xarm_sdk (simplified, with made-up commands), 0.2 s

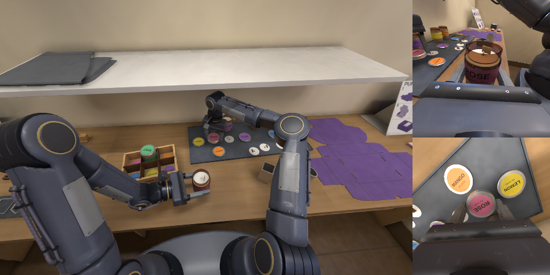R 593 -124 58, 0 0 -100, 48 88 0, 67. L 318 -36 103, 15 -98 -14, -99 -15 0, 66. Base. Head -8 46. Camera 53 -11 635, 68 -9 -73, -13 -99 0
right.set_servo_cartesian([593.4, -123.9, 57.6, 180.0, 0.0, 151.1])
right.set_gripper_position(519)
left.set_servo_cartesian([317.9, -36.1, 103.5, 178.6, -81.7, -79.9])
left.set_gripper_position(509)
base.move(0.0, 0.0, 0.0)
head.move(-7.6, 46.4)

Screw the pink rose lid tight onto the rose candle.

right.set_servo_cartesian([553.5, -112.4, 83.9, 180.0, -0.1, 154.6])
right.set_gripper_position(444)
left.set_servo_cartesian([317.7, -36.0, 104.0, 178.7, -81.8, -79.9])
left.set_gripper_position(434)
base.move(-0.2, -0.1, 0.0)
head.move(-7.5, 46.4)
